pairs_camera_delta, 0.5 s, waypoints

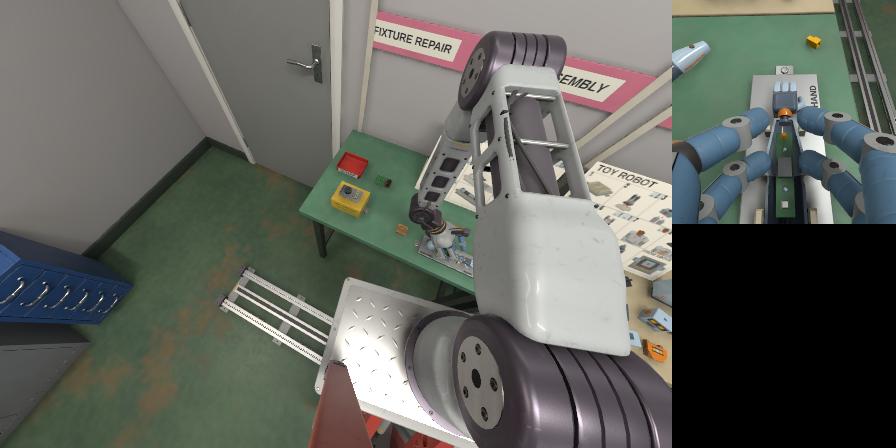R 431 101 799, 66 59 45, -45 80 -39, 19, tips 18 -17 147, 18 17 147, -18 18 147, -18 -18 147. Base. Camera 1573, 0 -44 -90

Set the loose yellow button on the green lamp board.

position x=+22 y=+7 z=-23 rotation rx=+1.4 ry=-4.4 rz=-2.3 grip=+1 thumb thumb_x=+0 thumb_y=+0 thumb_z=+0 index index_x=+0 index_y=+0 index_z=+0 middle middle_x=+0 middle_y=-1 middle_z=+0 ring ring_x=+0 ring_y=+1 ring_z=+0 | base forward=+0 left=+0 turn_left=+0.0
